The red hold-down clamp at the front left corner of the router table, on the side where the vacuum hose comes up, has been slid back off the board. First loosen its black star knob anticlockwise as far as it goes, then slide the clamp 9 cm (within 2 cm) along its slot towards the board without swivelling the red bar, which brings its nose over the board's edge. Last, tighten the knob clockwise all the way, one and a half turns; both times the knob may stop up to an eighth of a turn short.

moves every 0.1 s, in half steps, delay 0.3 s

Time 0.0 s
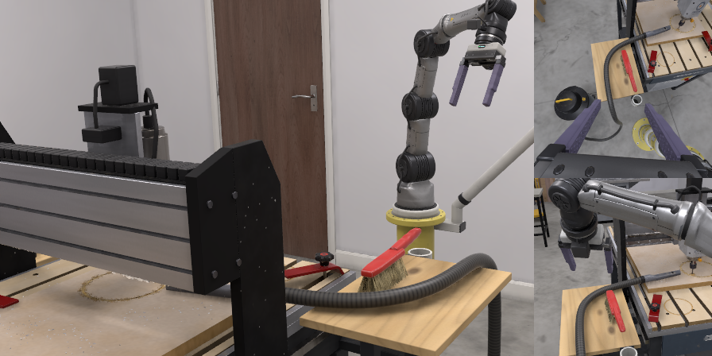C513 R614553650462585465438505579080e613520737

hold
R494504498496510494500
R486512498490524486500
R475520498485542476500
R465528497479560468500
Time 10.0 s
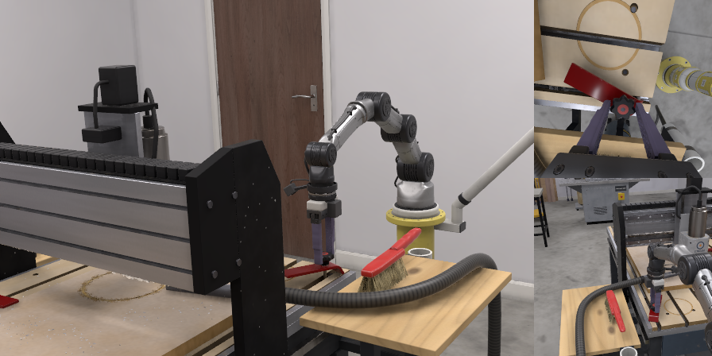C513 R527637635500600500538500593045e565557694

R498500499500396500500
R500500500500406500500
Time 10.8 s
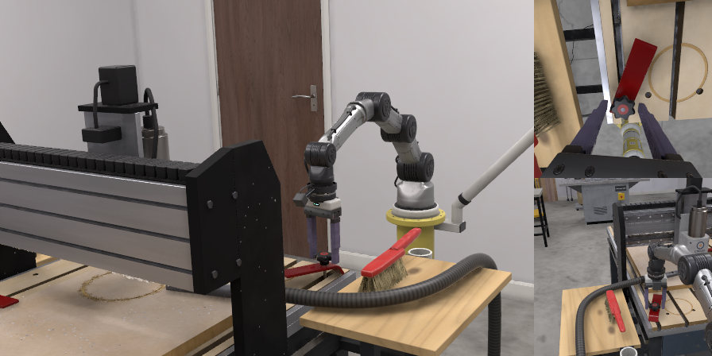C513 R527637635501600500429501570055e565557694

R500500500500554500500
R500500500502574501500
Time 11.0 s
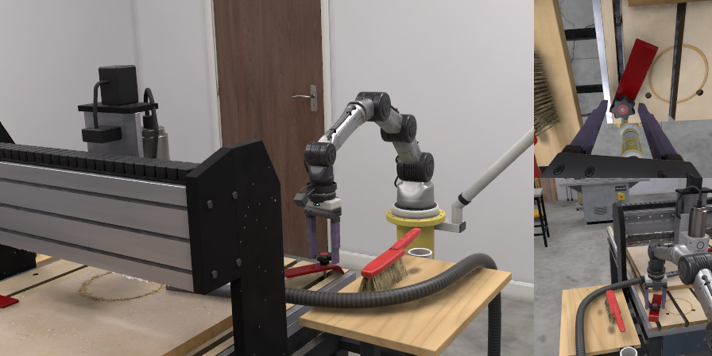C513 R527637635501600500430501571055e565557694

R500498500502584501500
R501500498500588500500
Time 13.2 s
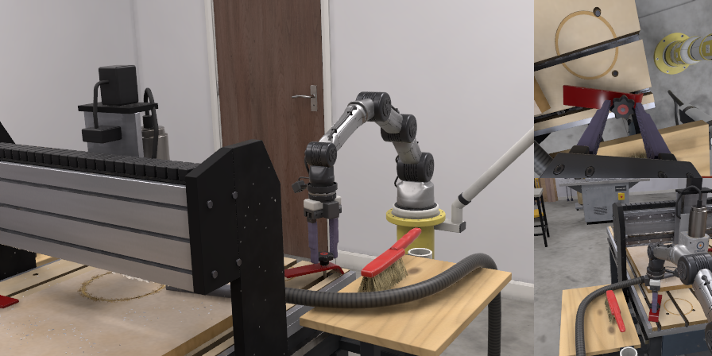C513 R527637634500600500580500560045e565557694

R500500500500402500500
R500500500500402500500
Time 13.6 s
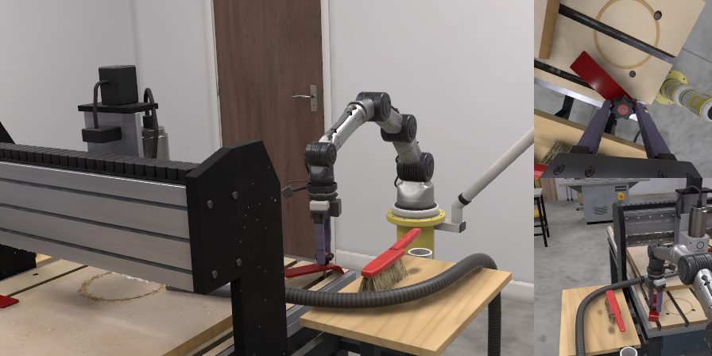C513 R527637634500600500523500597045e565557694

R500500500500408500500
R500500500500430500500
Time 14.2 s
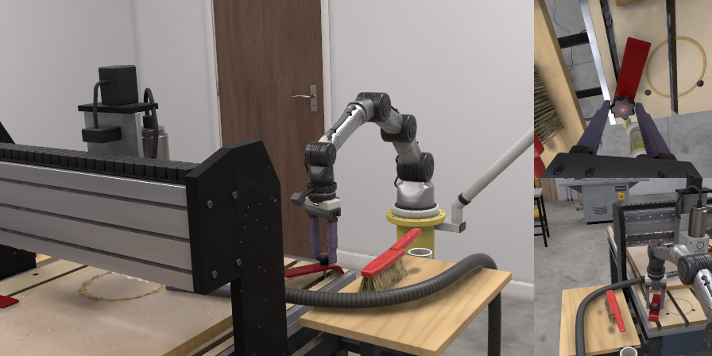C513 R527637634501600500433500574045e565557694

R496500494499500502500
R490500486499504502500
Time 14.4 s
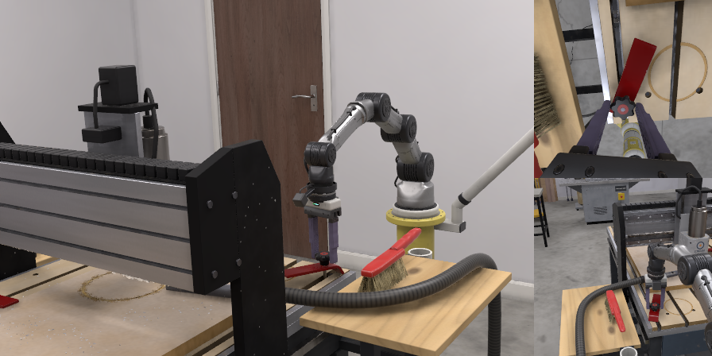C513 R527637634501600500430500572045e565557694

R480500472
R473500462
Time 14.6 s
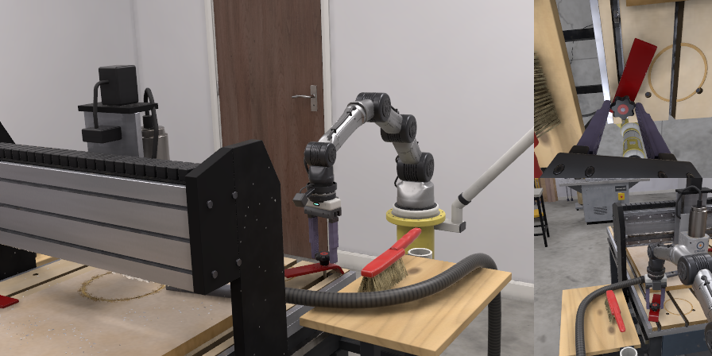C513 R527637634501600500430500572045e565557694

R468500456
R468498456
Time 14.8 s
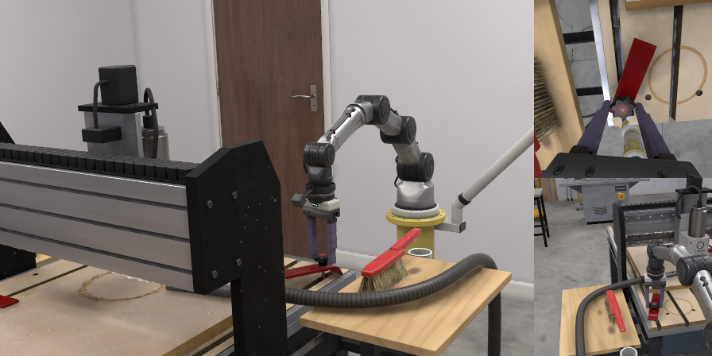C513 R525637631500600500431500573045e564561691

R471498459
R478498470
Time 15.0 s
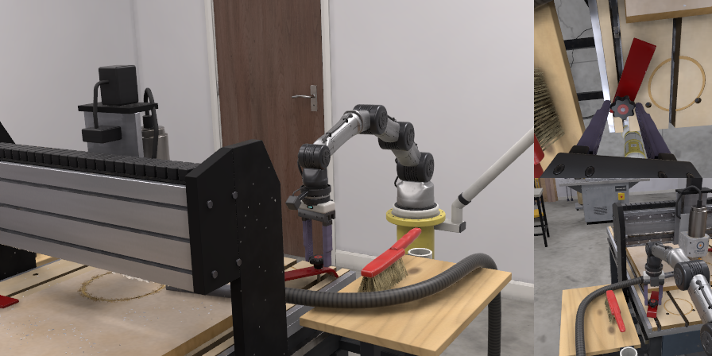C513 R522637627501600501431500573045e561568687

R489500484e484580478
hold
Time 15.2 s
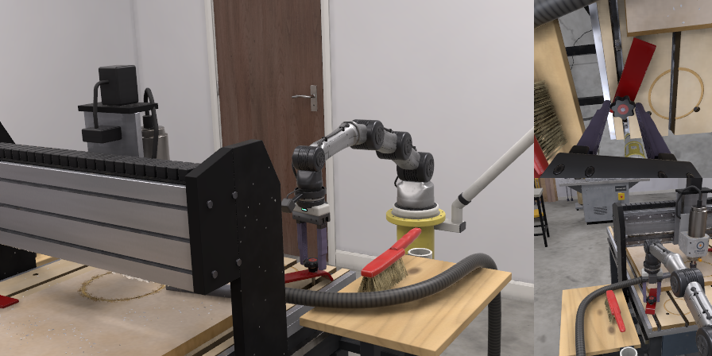C513 R519637622501600501432500573045e558579683

R499500497498500499500
hold
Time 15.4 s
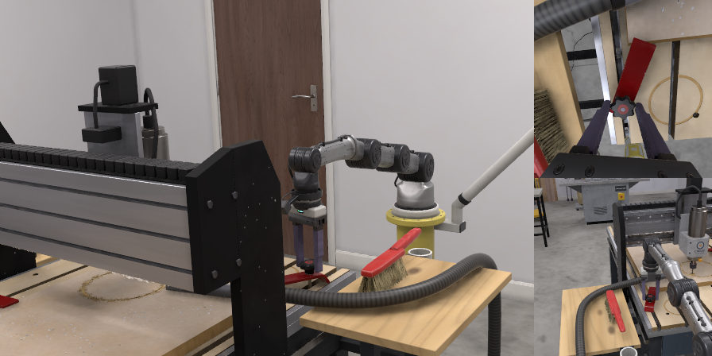C513 R517637621500600501432500573045e556588681

R499500497498502499500
R499500497498526499500
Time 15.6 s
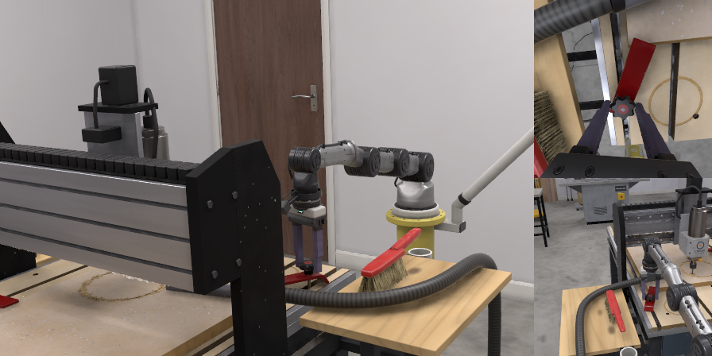C513 R517637621500600500432500573045e556589680

R499500497498556499500
R499500497498580499500
R499500497498594499500
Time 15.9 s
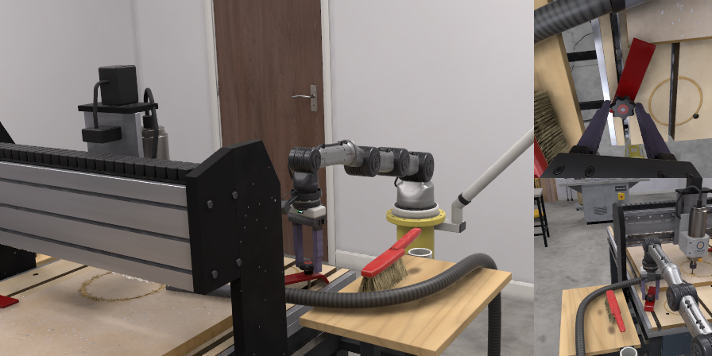C513 R517637621500600500434500575045e556589680

R499500497498600499500
R499500497498602499500
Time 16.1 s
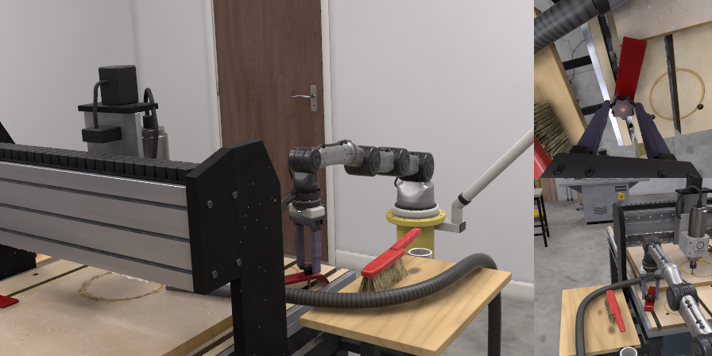C513 R517637621500600500455500589045e556588680

R499500497498602499500
R499500497498602499500
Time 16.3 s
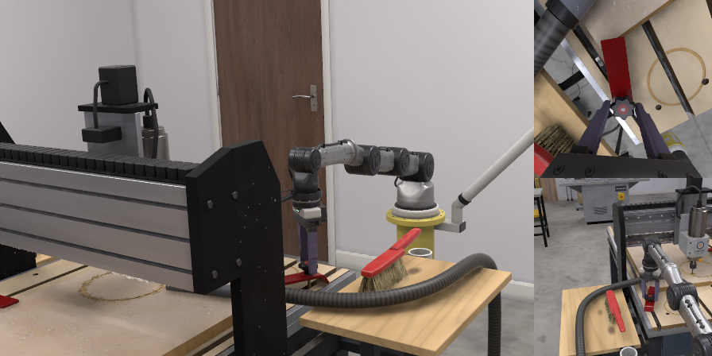C513 R517637621500600500490500600045e556588681

R499500497498602499500
R499500497500604500500
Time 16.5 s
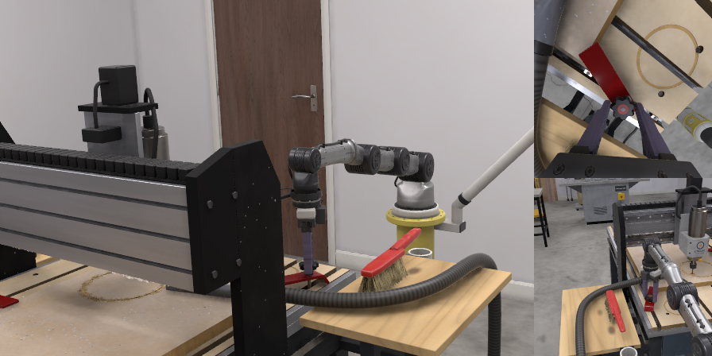C513 R517637621500600500529500596045e556587681

R499500497500604500500
R498500499500602500500
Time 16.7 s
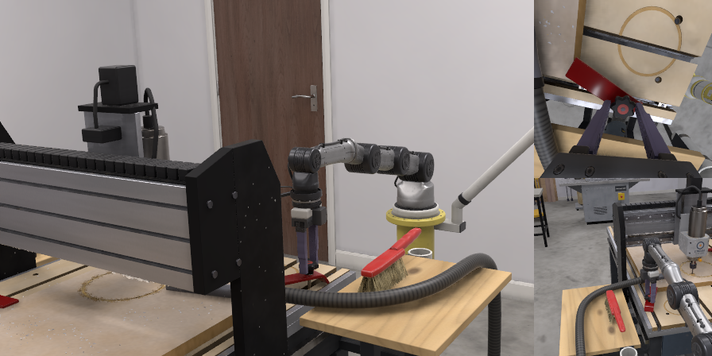C513 R517637621500600500563500578045e556587681

R498500499500602500500
R500500500500602500500
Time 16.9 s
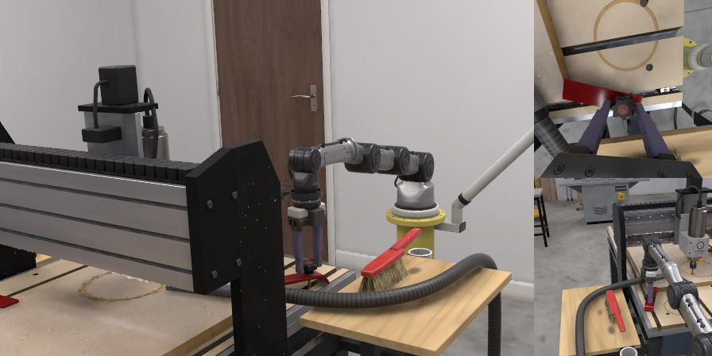C513 R517637621500600500588500548045e556589680

R500500500500602500500
R500500500500602500500
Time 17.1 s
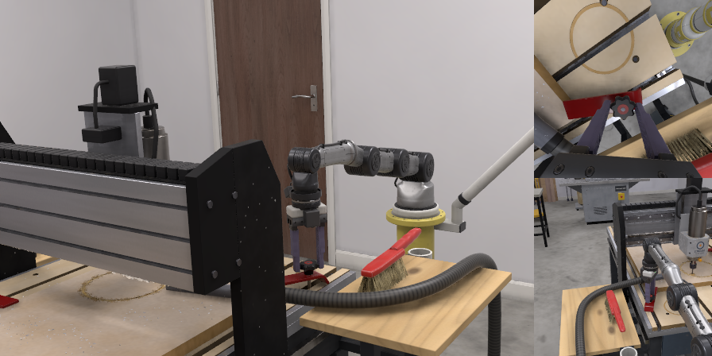C513 R517637620500600500599500511045e556589680

R500500500500604500500
R500500500500604500500
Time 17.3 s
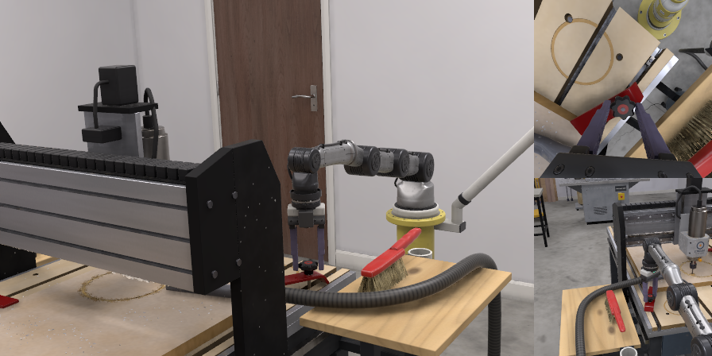C513 R517637620500600500598500482045e556588681

R500500500500602500500
R500500500500600500500
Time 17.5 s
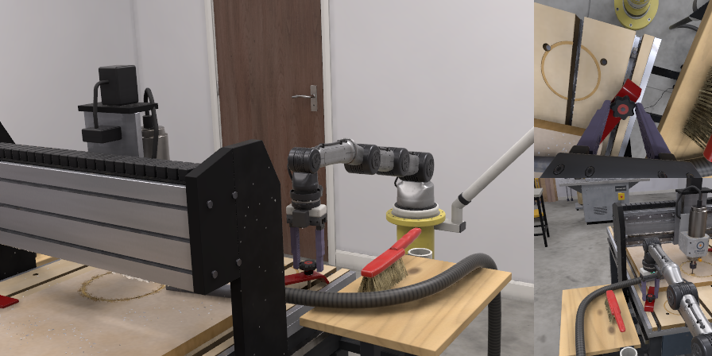C513 R517637621500600500578500438045e556587681

R501500498500568500500
R501500498500526500500
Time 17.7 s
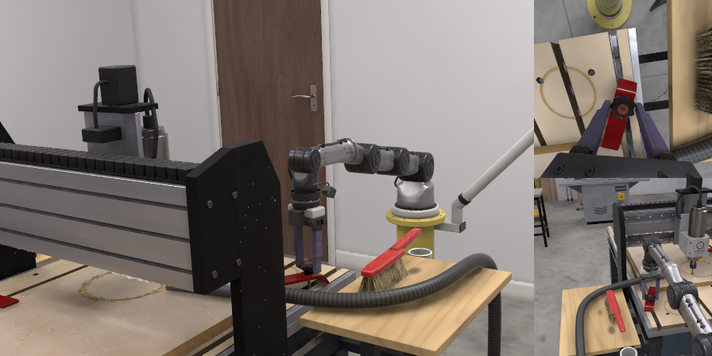C513 R517637621500600500549500413045e556587681

hold
hold
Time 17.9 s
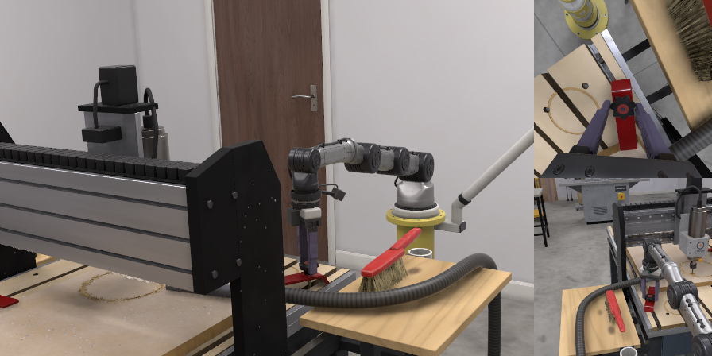C513 R517637621500600500516500401045e556587681

R500498500500466500500
R500498500500432500500
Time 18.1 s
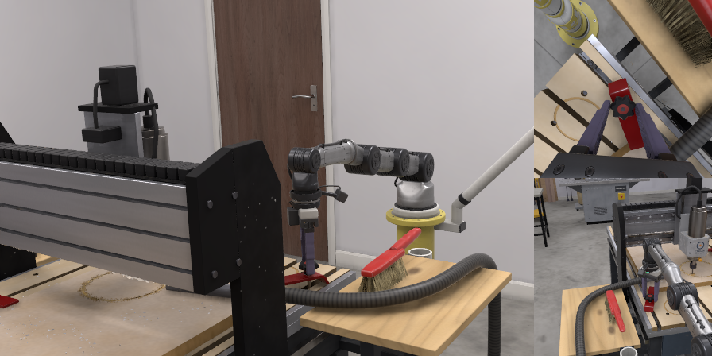C513 R517637620500600500511500401045e556588681

R500498500500410500500
R500498500500398500500
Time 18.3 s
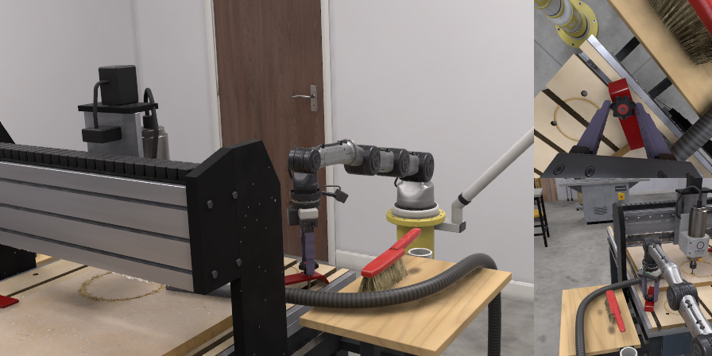C513 R517637620500600500514500401045e556588681

R500498500500392500500
R500498500500390500500
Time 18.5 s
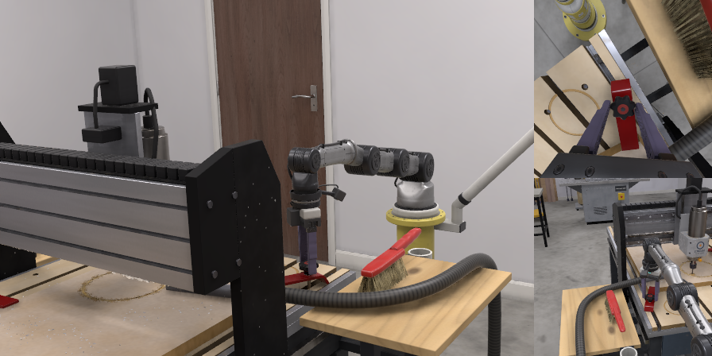C513 R517637620500600500543500410045e556588681

R500498500500390500500
R500498500500392500500
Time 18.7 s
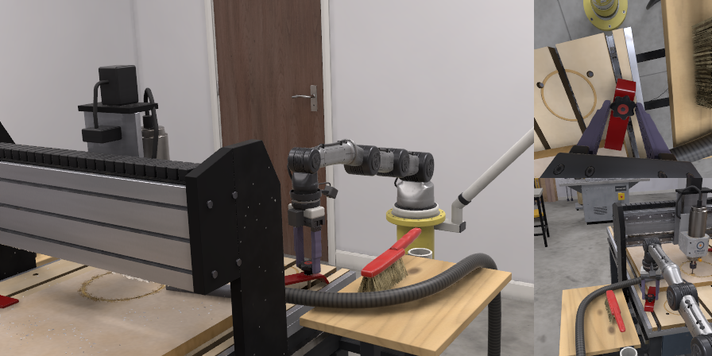C513 R517637620500600500575500434045e556588680

R500498500500392500500
R500498500500390500500
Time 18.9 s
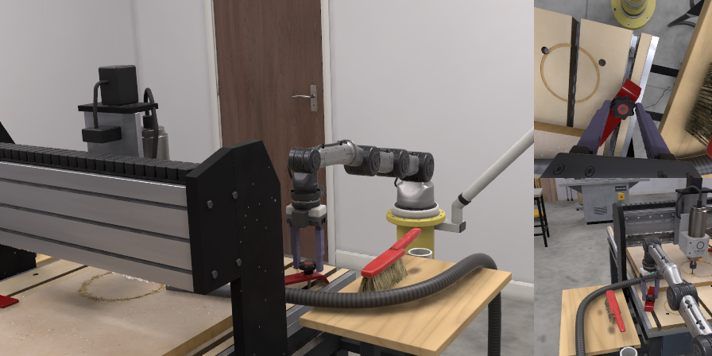C513 R517637620500600500595500470045e556589680

R500498500500390500500
R500498500500392500500
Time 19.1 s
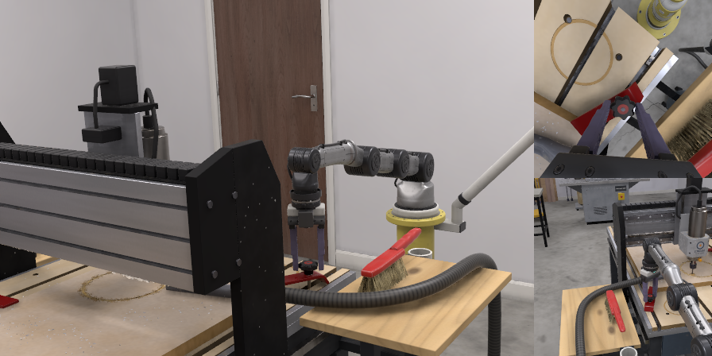C513 R517637620500600500599500510045e556589680

R498498499500392500500
R498498499500390500500
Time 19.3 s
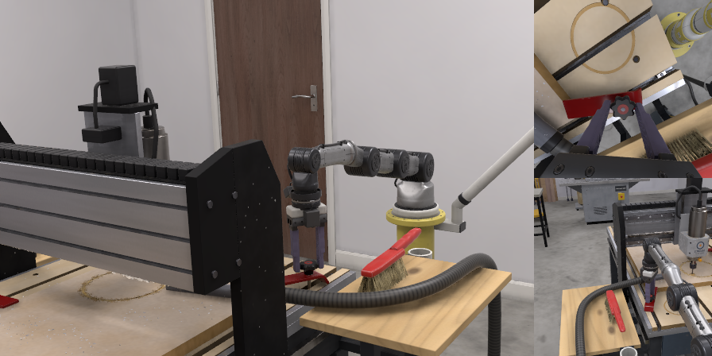C513 R517637620500600500587500550045e556589680

R498498499498390499500
R498498499498390499500
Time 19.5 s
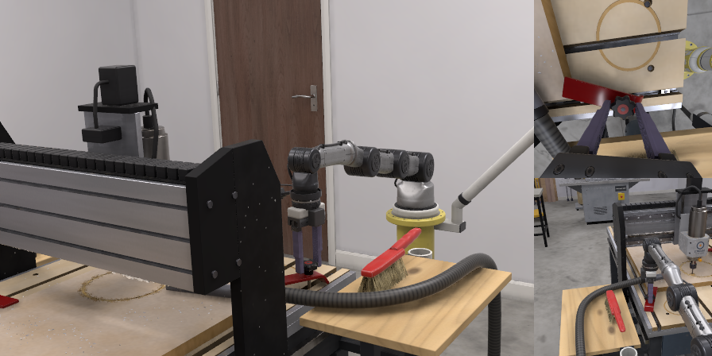C513 R517637621500600500560500580045e556589680

R498498499497392501500
R499498497497396501500
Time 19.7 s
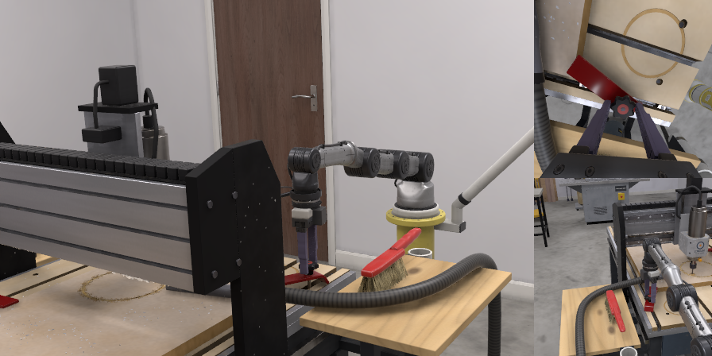C513 R517637621500600500522500598045e556589680

R499498497497418501500
R497498497498444499500
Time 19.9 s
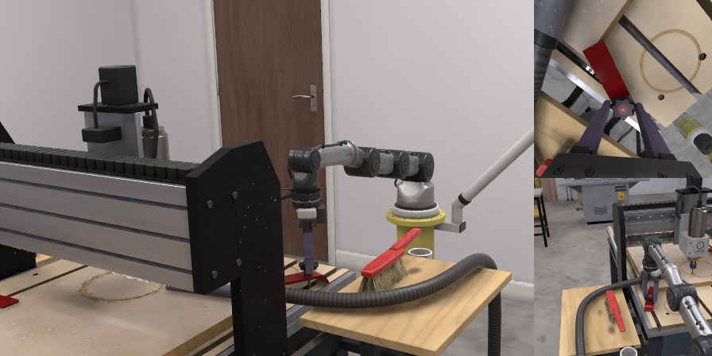C513 R517637621501600500480500598045e556587681

R499498497498472499500
hold
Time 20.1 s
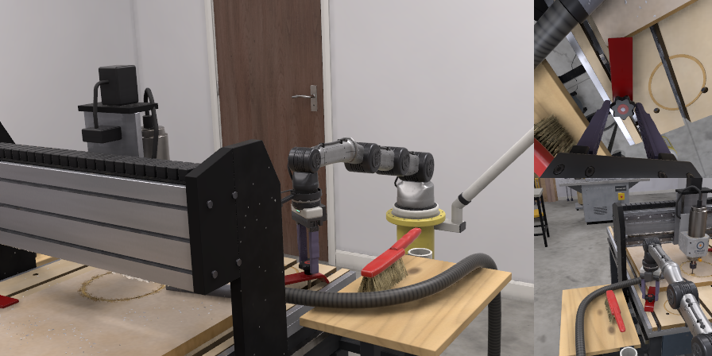C513 R517637621500600500446500584045e557586681

R499500497498498499500
hold
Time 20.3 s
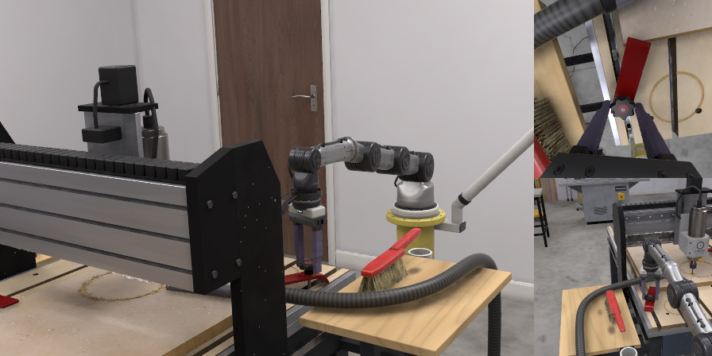C513 R517637621500600500433500574045e556588681

hold
hold
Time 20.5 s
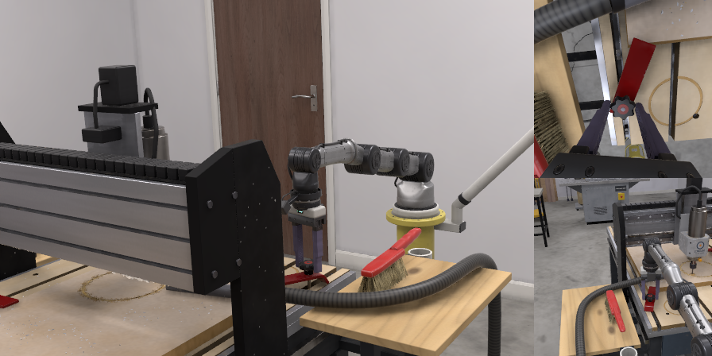C513 R517637621500600500432500573045e556588681

hold
R497498495e499512497
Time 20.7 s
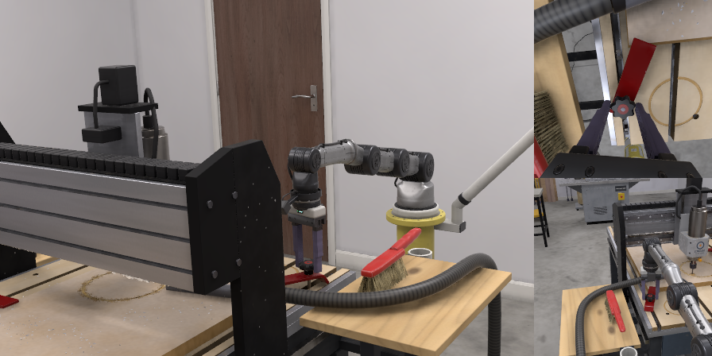C513 R517637621500600500431500573045e556588681

R496498492497500501500e497520497
R491498489495500503500e499496502
R492498487492500504500e502470507
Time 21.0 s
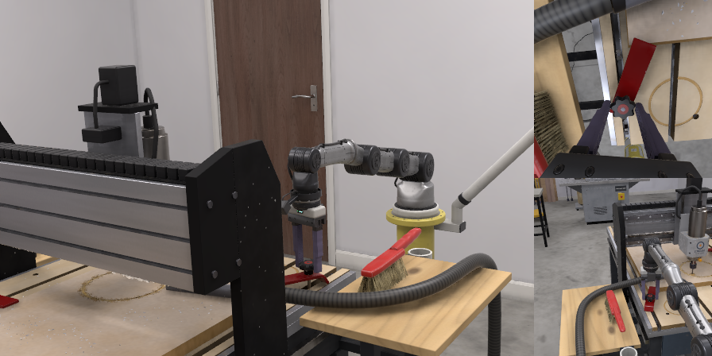C513 R517637621500600500431500573045e556589680

R491498489492500504500
R493498489493506502500
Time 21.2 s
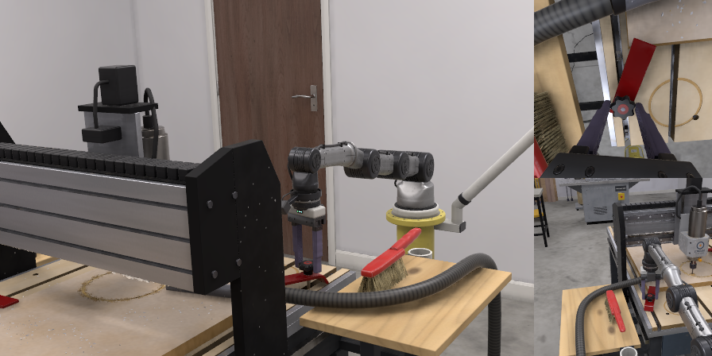C513 R517637620499600499431500573045e556589680

R496498494496534499500
R497498497495564496500
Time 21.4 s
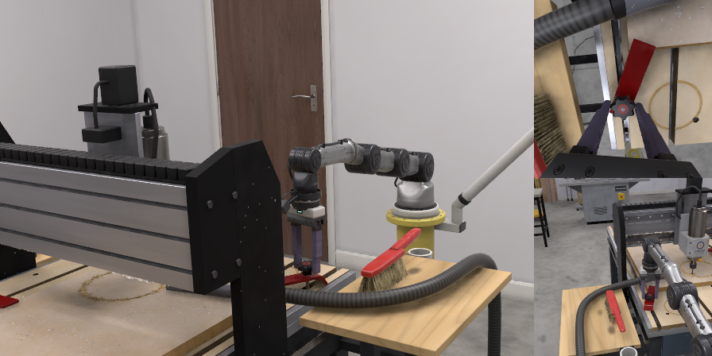C513 R516637619498600498431500573045e556587681

R499498497493588496500
R499498497494604494500
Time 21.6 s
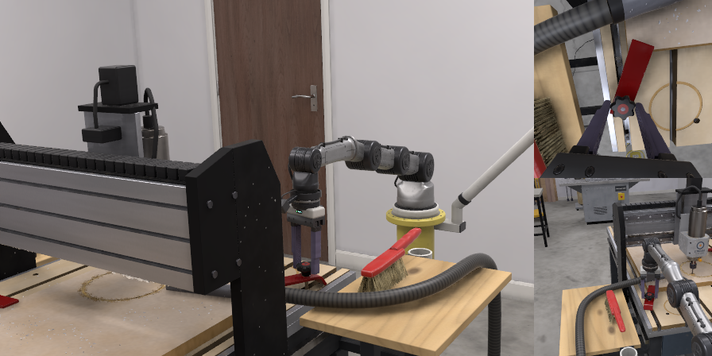C513 R516637618497600497435500576045e557585681

R499498497494610494500
R497498497492610493500
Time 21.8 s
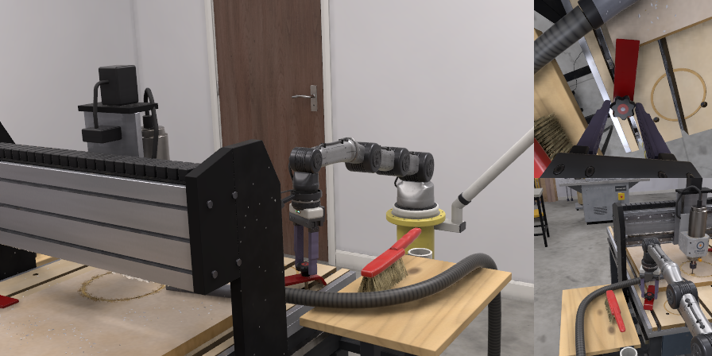C513 R516637618496600497468502595045e557585681

R497498495491608495500
R496498494492610497500
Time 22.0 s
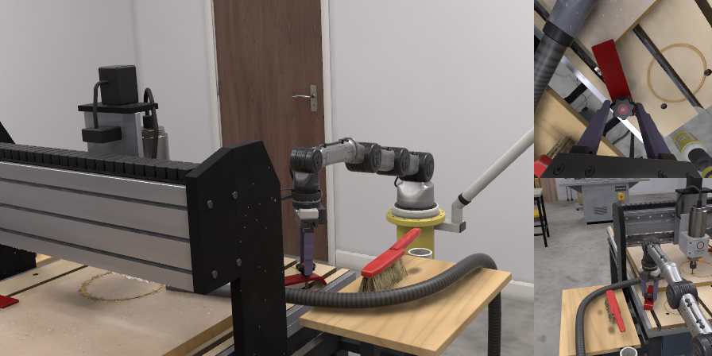C513 R516637619497600498499502600045e557587681

R496498494492610497500
R496498494492610497500
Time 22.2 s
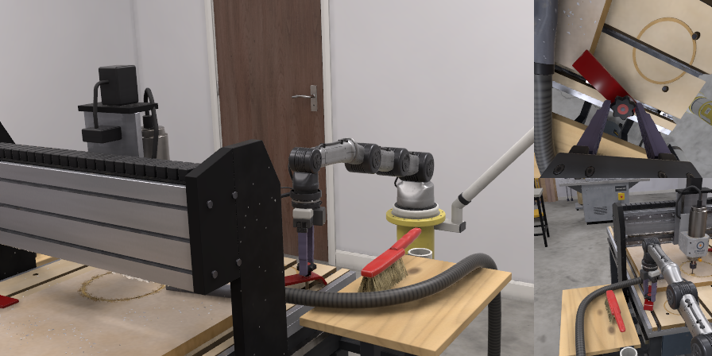C513 R516637619498600497548503588045e557586681

R496498494495610496500
R495498496495610496500
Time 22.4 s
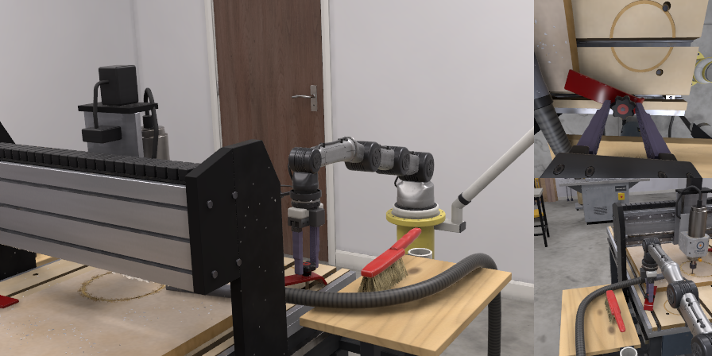C513 R516637619498600497580504560045e557585681

R498498499495608496500
R500498500496608494500
